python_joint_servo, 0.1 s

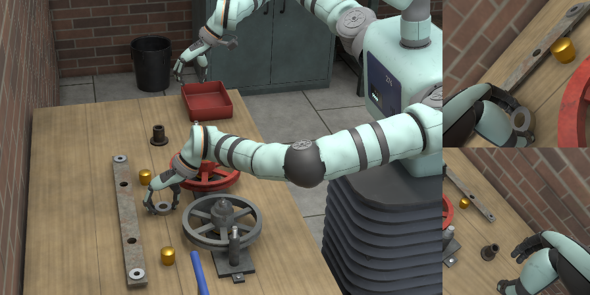R joints 70 95 -59 119 89 -68 70, 506 -337 170, 1 0 -100, 100 0 1, 38, tips 13 14 104, 18 65 105, 4 64 105. L joints 86 22 -80 65 67 -73 95, 637 -3 12, 0 0 -100, -100 -1 0, 33, tips 13 -16 104, 18 -62 105, 3 -61 105. Torso joints 217. Base. Camera 767 1246 970, -18 -83 -53, -98 21 0
right.servo_j([1.219, 1.662, -1.028, 2.080, 1.550, -1.180, 1.226])
right.gripper.move(0.038)
right.move_thumb(0.013, 0.014, 0.104)
right.move_index(0.018, 0.065, 0.105)
right.move_middle(0.004, 0.064, 0.105)
left.servo_j([1.494, 0.386, -1.404, 1.131, 1.165, -1.278, 1.650])
left.gripper.move(0.033)
left.move_thumb(0.013, -0.016, 0.104)
left.move_index(0.018, -0.062, 0.105)
left.move_middle(0.003, -0.061, 0.105)
torso.move(0.217)
base.move(0.000, 0.000, 0.000)

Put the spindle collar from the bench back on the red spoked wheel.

right.gripper.move(0.039)
left.servo_j([1.503, 0.397, -1.397, 1.149, 1.181, -1.297, 1.653])
left.gripper.move(0.017)
left.move_thumb(0.014, -0.033, 0.101)
left.move_index(0.017, -0.051, 0.103)
left.move_middle(0.004, -0.055, 0.104)
